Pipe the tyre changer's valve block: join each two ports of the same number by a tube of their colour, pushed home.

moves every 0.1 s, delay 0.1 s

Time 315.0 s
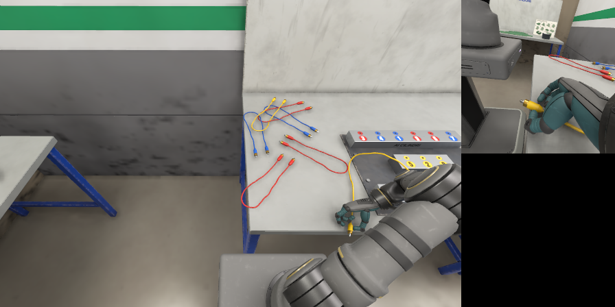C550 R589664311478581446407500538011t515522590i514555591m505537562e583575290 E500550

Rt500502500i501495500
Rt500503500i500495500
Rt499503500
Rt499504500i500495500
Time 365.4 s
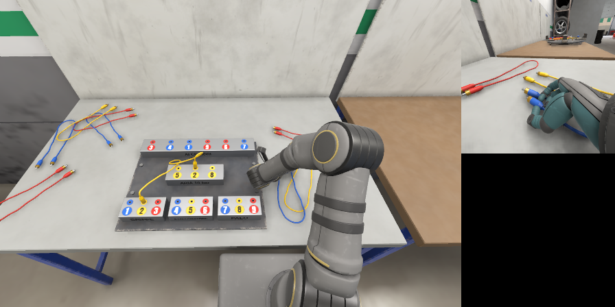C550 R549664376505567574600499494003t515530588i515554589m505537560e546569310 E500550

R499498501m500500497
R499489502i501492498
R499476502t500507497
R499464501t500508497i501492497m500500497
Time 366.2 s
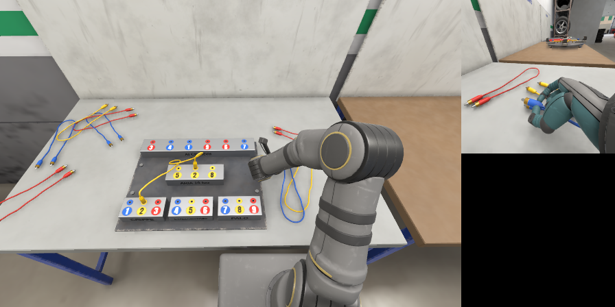C550 R548653376504567574600500494001t514531589i515553591m505537555e545561301 E500550

Rm501501498
hold
hold
R508490496500504500500
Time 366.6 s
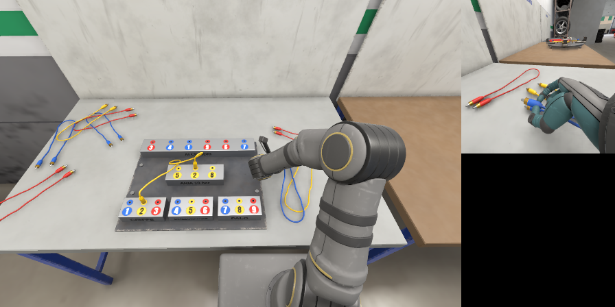C550 R548653376504567574600500494002t515531589i515552591m506538553e545561301 E500550

R517482492499509500500
R531481485499519500500
R541487480498528501500
R546495477498535501500
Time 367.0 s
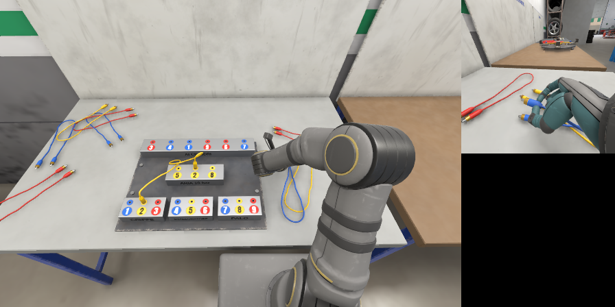C550 R556648372515568572598500479002t515531589i515552591m506538553e545558297 E500550

R546499476497538501500
R542505474497539501500i500496498
R537511471497539501500t501505498i501494497
R530520468498540502500t500504499i500496498
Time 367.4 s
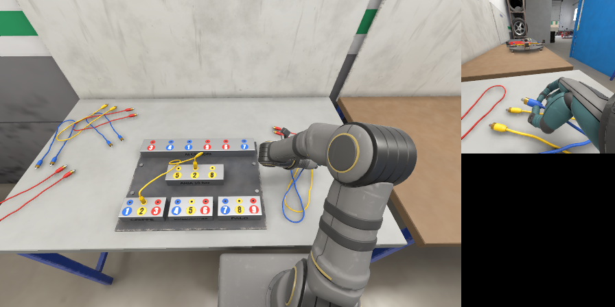C550 R569648365538569561585500447002t515531589i515552591m506538553e547560299 E500550

R525528468498539502500
R526533477498537502500e517532528
R532534489498532501500e520536528
R534529500499523501500
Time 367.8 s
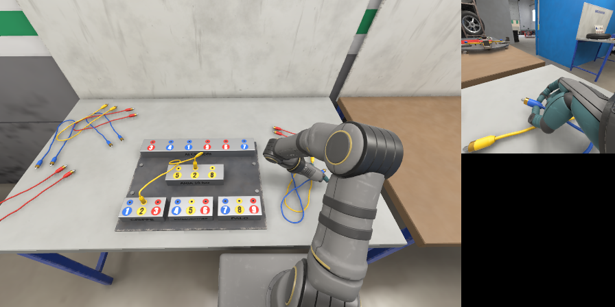C550 R579658355559572537553500415002t514531590i515552591m506538553e552569308 E500550

R531522506
R522513506
R512507504
hold
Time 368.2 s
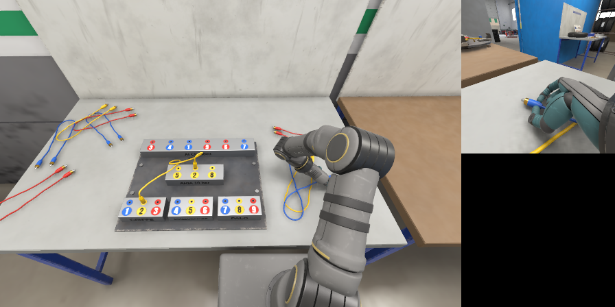C550 R587663356562572530543500410002t514531590i515552591m506538553e555575312 E500550

hold
hold
Rt501503499i501497499
Rt500501500i500499500
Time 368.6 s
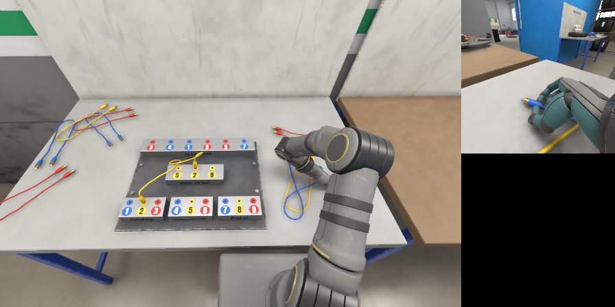C550 R587664356562572530543500410002t514531590i515552591m506538553e556576312 E500550

Rt500499500i500501500
Rt500499500i500501500
Rt500498500i500502500
Rt500497500i500503500
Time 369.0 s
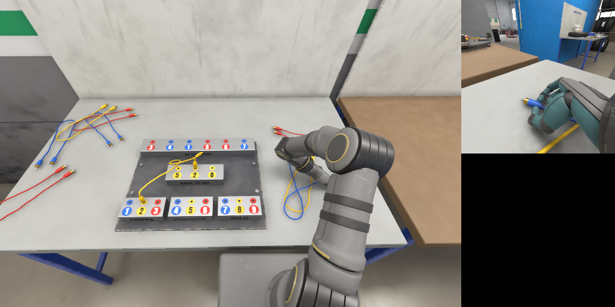C550 R587663357562572530543500410004t514529590i515554592m506538553e556576312 E500550

Rt499492501i499506500m500500501
Rt499490501i499506499m500499505
Ri499504500m500498506
Rt500495500m499499506
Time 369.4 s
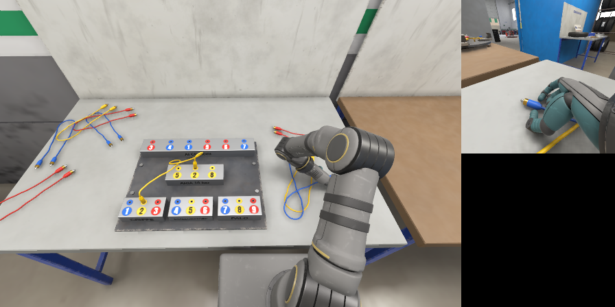C550 R587663357562572530543500410015t513520591i514560591m506537557e556576312 E500550

Ri500501500m499500505
hold
R500498500
R500489500m500500502
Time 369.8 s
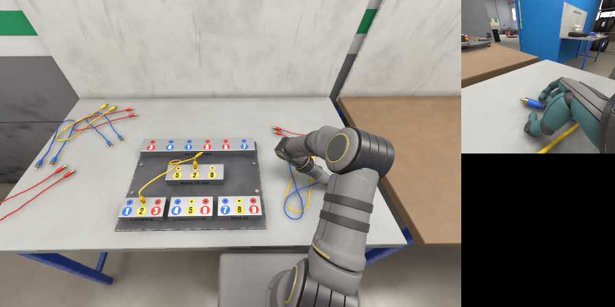C550 R587663357562572530543500410018t514518591i514561591m505537561e556575312 E500550

R500478500
R500469500
R501465500
R501465500
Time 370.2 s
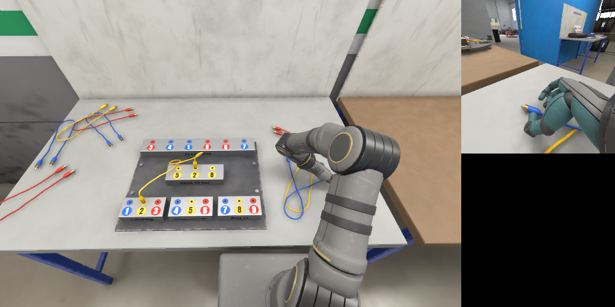C550 R587657357562572530543500410018t514518591i514561591m505536563e555573310 E500550

R501468500
R500477500
R500487500
hold
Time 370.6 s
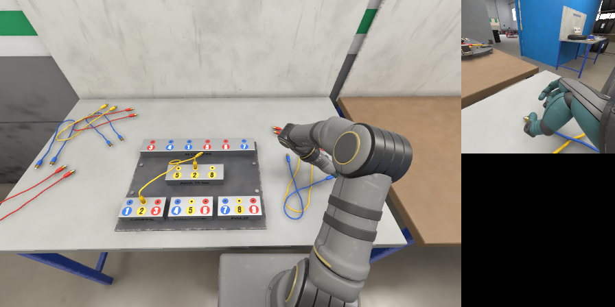C550 R587648357562572530543501410018t514518591i514561591m505536563e554567306 E500550

hold
hold
B499500500
B492504501
B478511503
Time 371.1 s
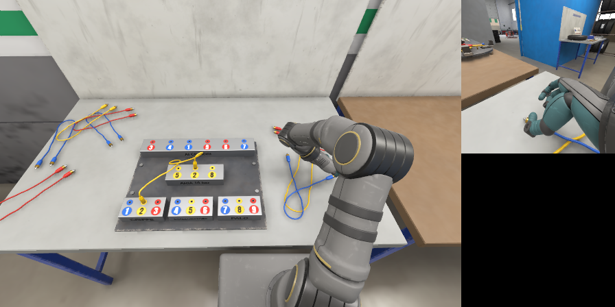C550 R587647356562572530543500410018t514518591i514561591m505536563e554567305 E500550

B464518505
B454523506
B451524506
B455522505
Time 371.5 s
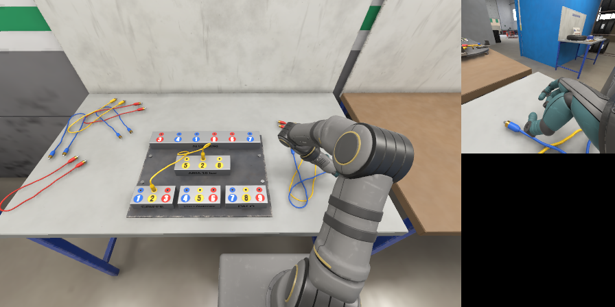C550 R587647356562572530543500410018t514518591i514561591m505536563e554567305 E500550

B466517504
B481509503
hold
R502501503
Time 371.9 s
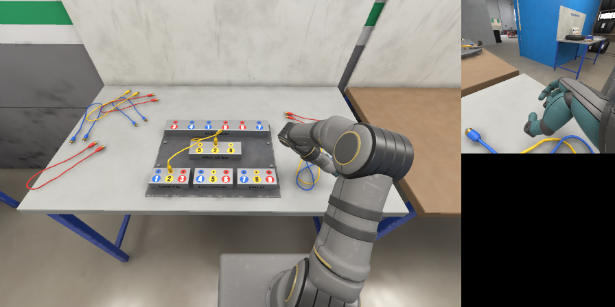C550 R587647357563572530543501410018t514518591i514561591m505536563e555567306 E500550

hold
hold
hold
hold
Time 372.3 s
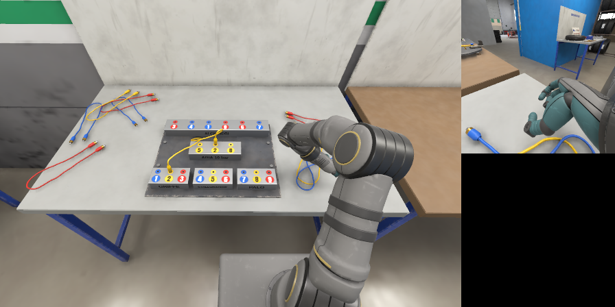C550 R587647357562572530543500410018t514518591i514561591m505536563e554567305 E500550

R501500502
R506500511500501499500
R511500524501502498500
R516501538501504496500
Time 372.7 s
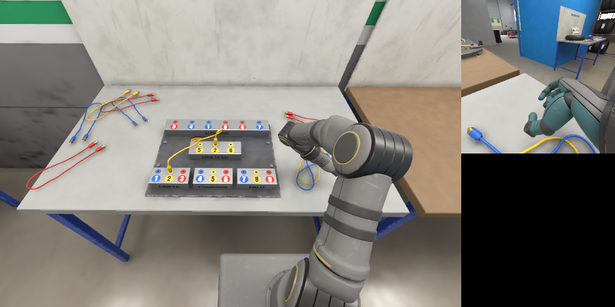C550 R588647358563572530543500410018t514518591i514561591m505536563e554567306 E500550

R519503547502505495500
R518511547502505495500
R515518541502503496500
R513524529
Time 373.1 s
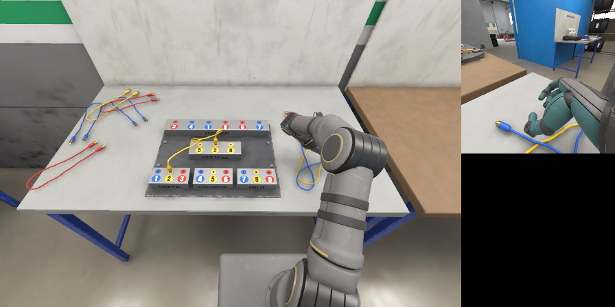C550 R593649371567569527538500407018t514518591i514561591m505536563e555577314 E500550

R512524518501501498500
R509517509
R505510504
hold
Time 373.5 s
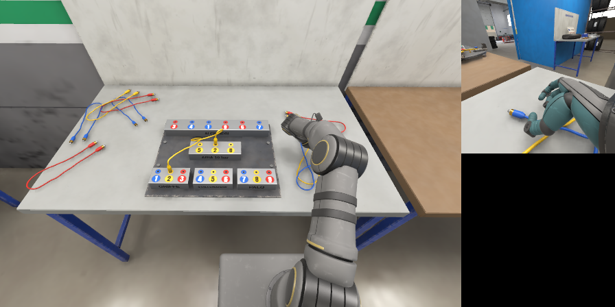C550 R597655377569567527536500407018t514518591i514561591m505536563e554588320 E500550

hold
hold
hold
R509504503
R517509506
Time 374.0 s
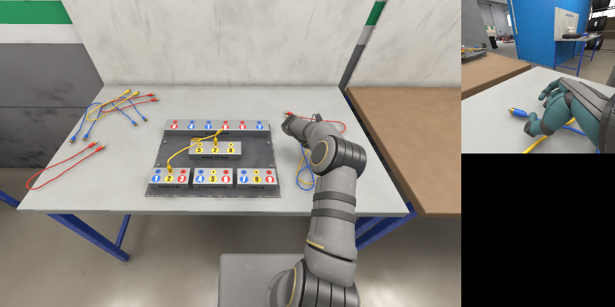C550 R597656377569567527537500407018t514518591i514561591m505536563e554589320 E500550

R524514509500499500500
R525517509
R519519507
R511518504
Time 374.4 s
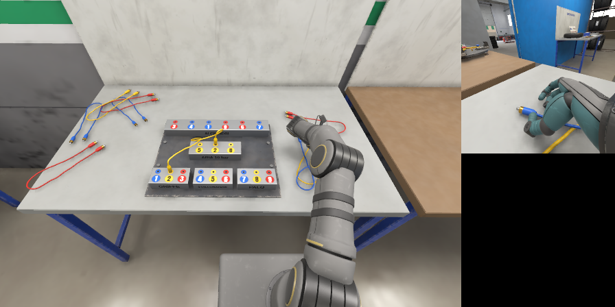C550 R604660380569567527537500407018t514518591i514561591m505536563e556594321 E500550

R505513502
hold
hold
Rt500503500i500498500
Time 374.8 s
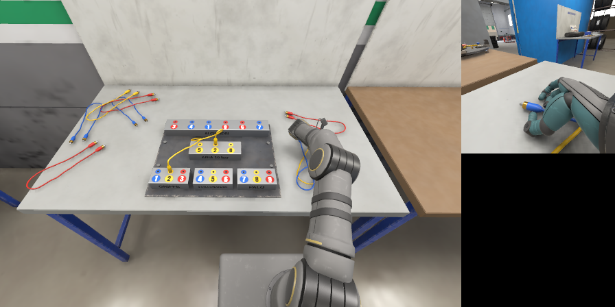C550 R606664381569567528537500407018t514518591i514561591m505536563e557598323 E500550

Rt500505500i500496501
hold
Ri500496501
Ri501495500
Ri501495500
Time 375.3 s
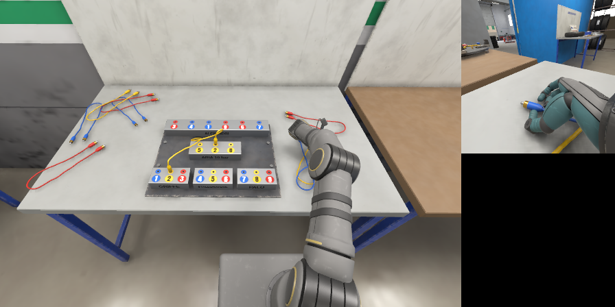C550 R606664381569567528537500407011t515523591i514557592m505536563e557598323 E500550

Rt500502500i501495500
Rt500503500i500495500
Ri500495500
Rt499503500i500495500
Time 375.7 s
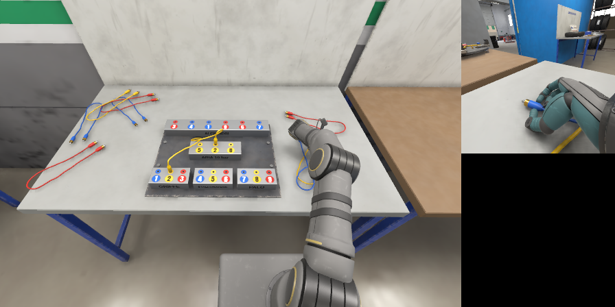C550 R606664381569567528537500407007t515524591i515552592m505536563e557598323 E500550

Rt499498500i500495500
Rt500503498i501496498m500500499
Rt501509496i502492495m500500497
Rt501513494i502489493
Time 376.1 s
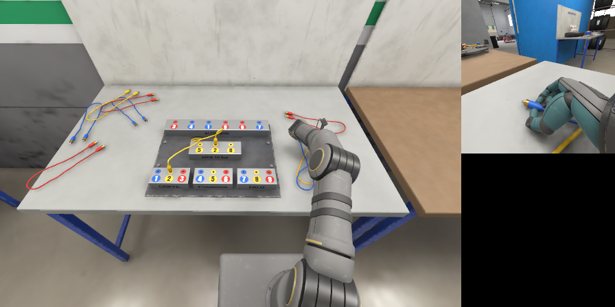C550 R606664381569567528537500407005t515524591i515548592m505536563e557598323 E500550

R500499500t501511496i502491495m500500497
R500493500t500509497i500493496
R500484500
R500472500t501506498i498495498m500500497
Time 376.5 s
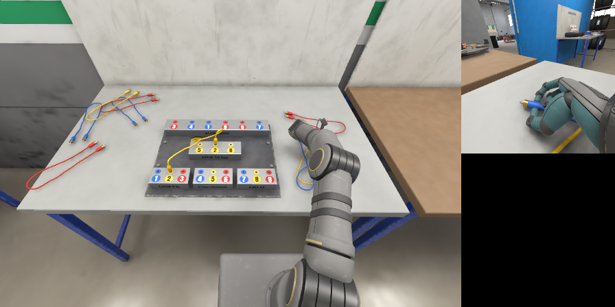C550 R605663381569567528537500407004t514526590i518547591m505537561e556597322 E500550

R500463500t501506498
R500459500m500500497
R501460500
R501471500
